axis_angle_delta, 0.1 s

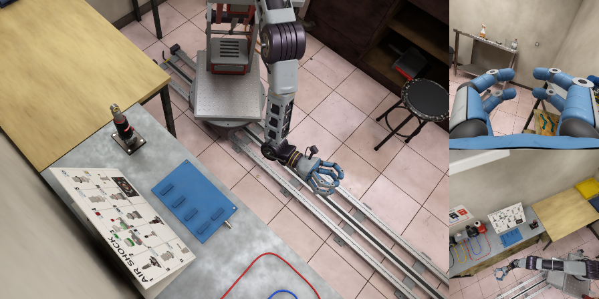R 827 317 916, 61 78 15, 70 -62 35, 26, tips 18 -21 130, 18 21 131, -18 21 131, -18 -21 130. Base. Camera 1178 -112 1907, -43 5 -90, 0 100 6

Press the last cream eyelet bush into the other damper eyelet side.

position: -4.7 1.6 -3.7; rotation: -0.39 0.28 0.88 12.8; thumb: 0.0 0.1 0.0; index: 0.0 -0.1 0.0; middle: 0.0 -0.1 0.0; ring: 0.0 0.0 0.0
base: 0.0 0.0 0.0
